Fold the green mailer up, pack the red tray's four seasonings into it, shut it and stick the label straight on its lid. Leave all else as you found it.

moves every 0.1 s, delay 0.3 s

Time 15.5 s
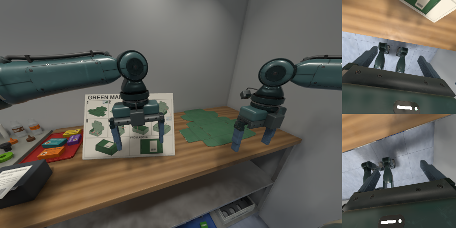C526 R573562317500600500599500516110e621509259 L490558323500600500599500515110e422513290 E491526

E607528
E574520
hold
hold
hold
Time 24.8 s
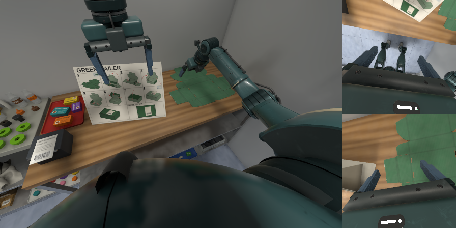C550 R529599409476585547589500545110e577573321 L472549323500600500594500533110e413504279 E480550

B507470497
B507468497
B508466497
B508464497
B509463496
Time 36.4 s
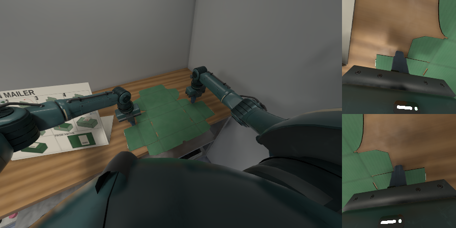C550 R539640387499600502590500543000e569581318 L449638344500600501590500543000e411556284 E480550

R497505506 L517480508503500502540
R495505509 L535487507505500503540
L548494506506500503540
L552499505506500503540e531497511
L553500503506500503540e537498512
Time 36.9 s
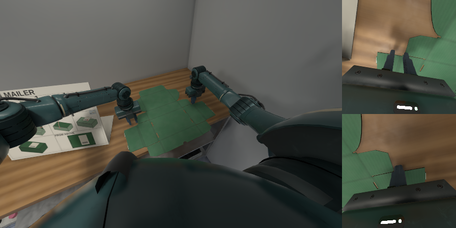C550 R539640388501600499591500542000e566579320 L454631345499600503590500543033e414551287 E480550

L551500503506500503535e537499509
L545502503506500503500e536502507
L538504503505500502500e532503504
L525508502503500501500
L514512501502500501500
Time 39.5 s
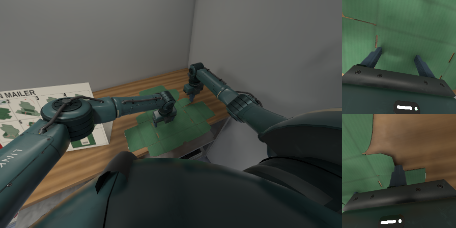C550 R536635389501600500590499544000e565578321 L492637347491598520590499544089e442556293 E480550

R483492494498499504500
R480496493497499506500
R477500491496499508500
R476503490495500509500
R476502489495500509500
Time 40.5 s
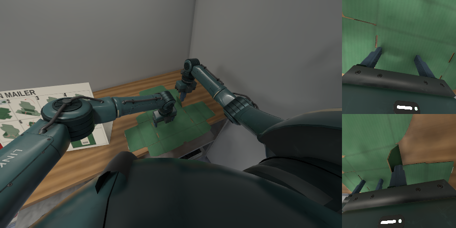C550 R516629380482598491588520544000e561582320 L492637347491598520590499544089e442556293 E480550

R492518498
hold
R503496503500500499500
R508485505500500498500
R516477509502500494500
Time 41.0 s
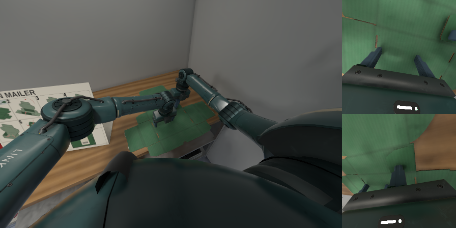C550 R509638376478597490587524543000e558585318 L492637347491598520590499544089e442556293 E480550

R521476512504500491500
R523482513505500491500
R524488511504500492500
R532494501502500494500
R540497491
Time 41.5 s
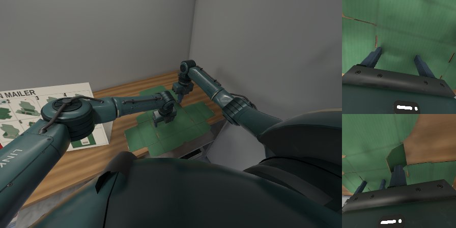C550 R518627380490599495589511544000e562580321 L492637347491598520590499544089e442556293 E480550

R542503479498500503500
R540508471496500507500
R539510467495500509500
R539510466494500510500
R539510466494500510500
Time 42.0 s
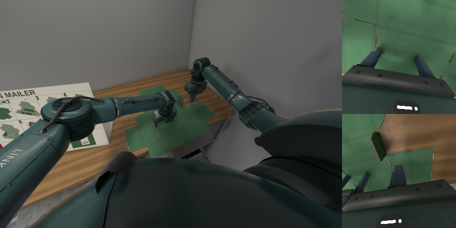C550 R537625372490599496589511544000e580583313 L492637347491598520590499544089e442556293 E480550

R539511467494500510500
R537512468494499509500
R532514469494499509500e532491467
R522520474495500509500
R511526479495500508500
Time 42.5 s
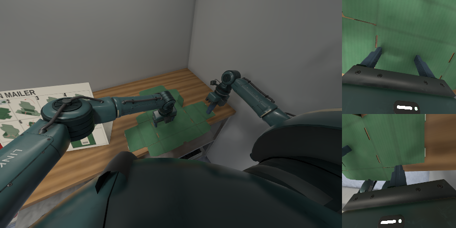C550 R558629353472595487585531543000e603584293 L492637347491598520590499544089e442556293 E480550

R500528486
R492526492
R489523495
R490520496
R494509498
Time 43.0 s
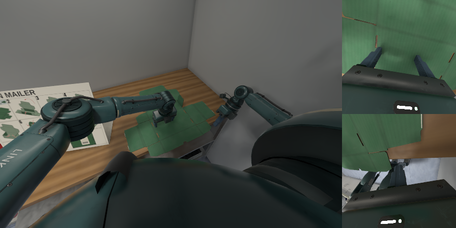C550 R563641342462591481581542541000e608585283 L492637347491598520590499544089e442556293 E480550

R497498500
R498489501
R498484500
R495481498
R492481496500500499500
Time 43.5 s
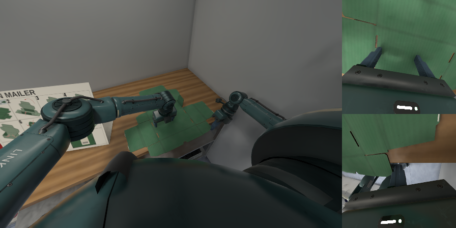C550 R560643340463591481581542541000e608586282 L492637347491598520590499544089e442556293 E480550

R487481494501500497500
R482483491501500496500
R477487488502500496500
R475489489503500495500
R472495488502500494500
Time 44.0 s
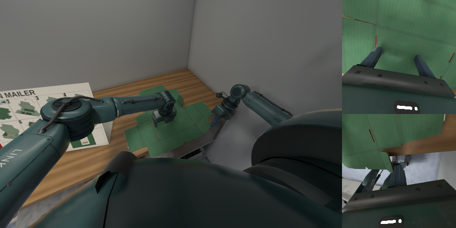C550 R553631337467593484584536541000e610583283 L492637347491598520590499544089e442556293 E480550

R471501487502500494500
R472509488503500494500
R474516489503500494500
R480520492503500494500
R486521495502500495500
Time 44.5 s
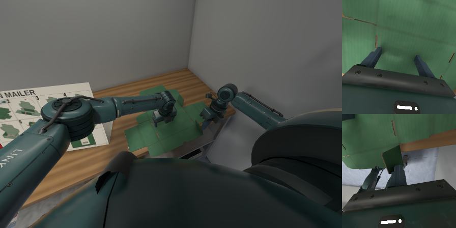C550 R540630330477597489587525543000e605587285 L492636347491598520590499544089e442556293 E480550

R492517498501500497500
R497511501
R499508502
hold
hold
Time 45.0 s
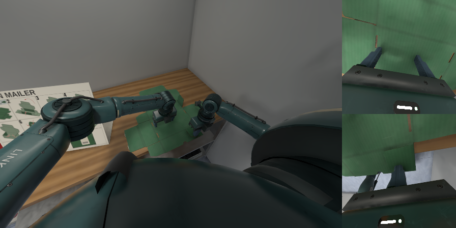C550 R533637327485599493588517544000e600592287 L492637348491598520590499544089e442556293 E480550

R503497503 L502505501
R507486506 L502495500498499500460
R516476510501500499500 L497486489499499497460
R523473511502500497500 L489480474500500493460e458481499
R523480512503500496500 L480485463500501490460e444484493
R519488515504500497500 L476494457499501489460e440490486
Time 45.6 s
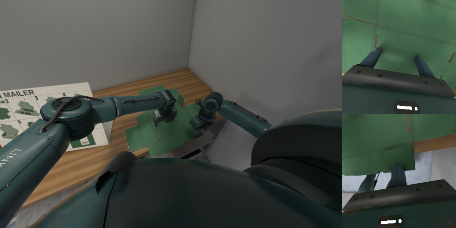C550 R535633328485599492588517544000e602589286 L492635346492598518590499544085e438554292 E480550

R508492524506500497500 L476498454499501488460
R494492534509501496540 L476498453499501488460
R477496537510501496540 L475498454498501488460
R464502534509500497540 L475499454498501488465
R456510526508500500540 L478501455499501488500
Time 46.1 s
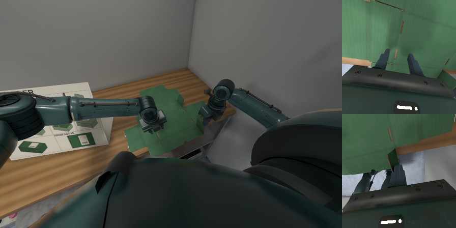C550 R543624338491600501589508545000e603584292 L481629325511598518589482543040e407549284 E480550

R453516519506500502540 L483505458500501488500e462505462
R455519514505500502540 L495514468501501490500
R459518511504500502540 L505523479502501492500
R471518507503500502540 L511526491
R483516504502500502536 L512524500
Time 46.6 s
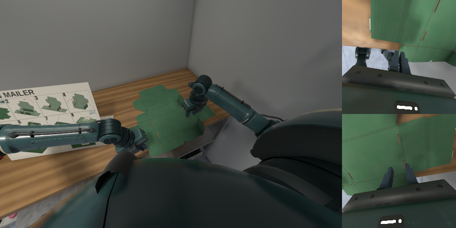C550 R523628353493599514589500545041e583592302 L470630302533593517583463542000e386553265 E480550

R492516502 L512521505
R496516501 L510518505
R499516501 L506507503
R500515500 L503496502
R500516500 L502488502
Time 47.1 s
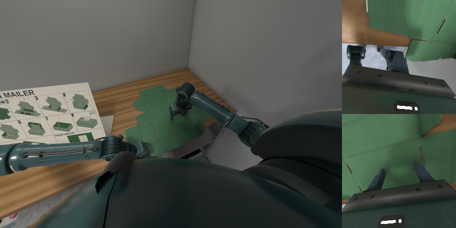C550 R512638356491598518589500545086e575596302 L476642300538591518581458540000e390563266 E480550

R500516500499500500500 L503484503e499490504
L505481505e501487507
L509479507499500501500
L514478510499500503500
L519480513498500504500
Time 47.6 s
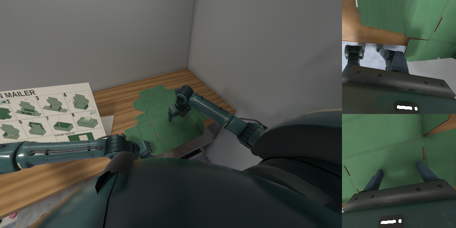C550 R511639357491598520589499545090e575596303 L477638301537591519581458540000e390560269 E480550

L523485514497500505500
L525488515497500505500
L528494516497500506500e535492526
L529500517497500506500
L528508517497500506500
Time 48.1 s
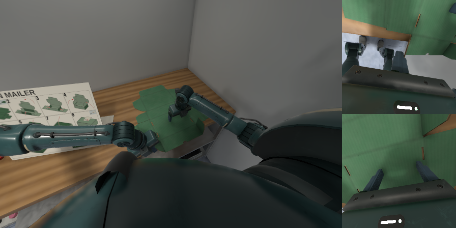C550 R511639357491598520589499545090e575596303 L486628305531594516584466542000e401555280 E480550

L525515515496500506500
L519519512496500506500
L513520509497500505500
L507517505499500503500
L502510503
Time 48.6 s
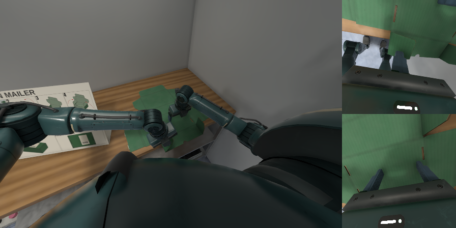C550 R511639357491598520589499545090e575596303 L501631313519598509587478543000e422556289 E480550

L497497501
L492486498e491487501
L484476494499500502500
L477474491498500503500
L476481491498500503500
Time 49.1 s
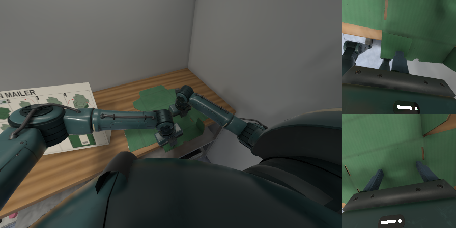C550 R511639357491598520589499545090e575596303 L503633313515598508588483544000e424556290 E480550

L476489494498500502500
L469494503498500503500
L462497514497500503500
L461501526497500503500
L463505535498500503500e490497495
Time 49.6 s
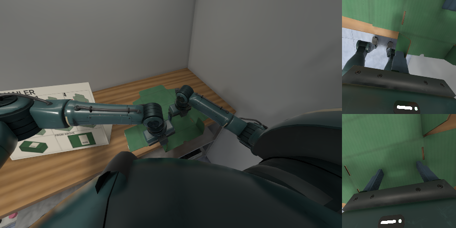C550 R511639357491598520589499545090e575596303 L490623309511599506589488544000e412548287 E480550

L465507539499500503500e496498498
L465507540499500503500e498499499
L464508539498500503500
L464507539498500503500
L465508539499500503500
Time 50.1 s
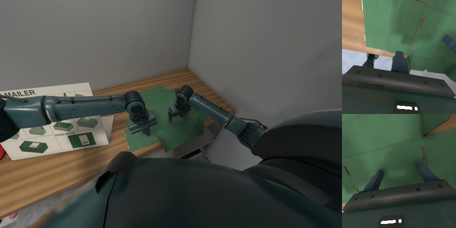C550 R511639357491598520589499545090e575596303 L468625327505600503590495544000e407547285 E480550

L467510537499500503500
L476517527
L486523517
L493522509
L498517504
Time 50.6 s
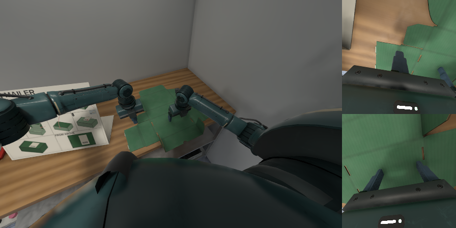C550 R511638357491598520589499545090e575596303 L452628345500600500590500545000e411552286 E480550

L500514501e504503501
L500512501
L500507502
hold
hold
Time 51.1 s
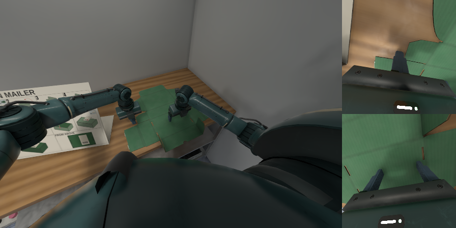C550 R511639357491598520589499545090e575596303 L449638347500600500590500544000e414556287 E480550

L503504505
L506502508
L507502508
L505502505
L503501504
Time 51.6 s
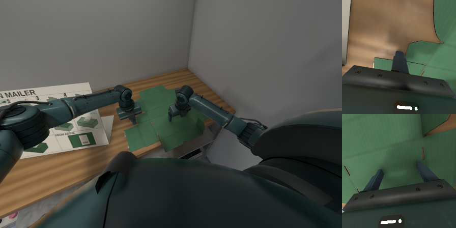C550 R511639357491598520589499545090e575596303 L451638349500600500590500544000e416556288 E480550

hold
L503498504
L504494503
L504490503
L505488503
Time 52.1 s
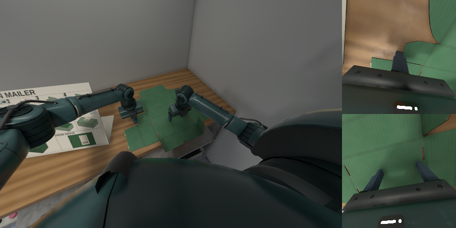C550 R511639357491598520590499544090e575596303 L451637349499600500590501545000e418556288 E480550

L506486504
L508485505
L511486507
L514488508
L516491510501500497500
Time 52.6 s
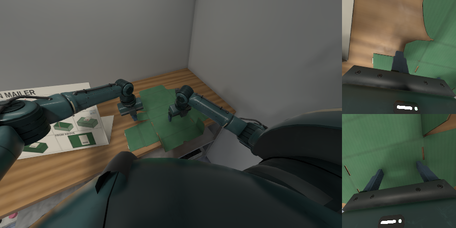C550 R511639357491598520590499544090e575596303 L453630350499600500590501545000e417553288 E480550

L520495511503500494500
R500516499 L523499512504500491500
L526503513504500490500
L525502515504500491500e509503501
L526504515504500492500
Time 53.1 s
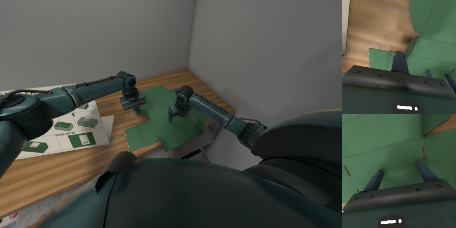C550 R511639357491598520590499544090e575596303 L461625354506600503589493544000e420552290 E480550

L526512516504500493500
L525519515503500494500
L520523512502500496500
L514523509
L507518505
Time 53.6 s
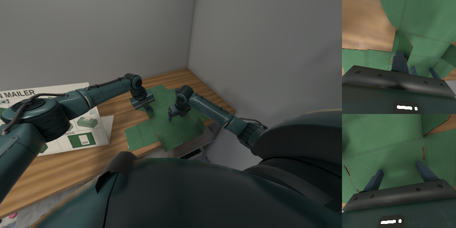C550 R511639357491598520590499544090e575596303 L474629361520597510587478544000e429557291 E480550

hold
L497496500500500501500
L493486498499500502500
L489481497498503504500
L486482495498507505540
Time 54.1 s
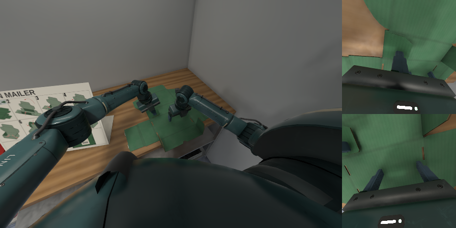C550 R511639357491598520590499544090e575596303 L478634362521597511587476543000e435560291 E480550

L484483494498511506500
L483484495498514507500e490484501
L485488496498516507500e496486503
L488492497497517506500
L489494498497517506500
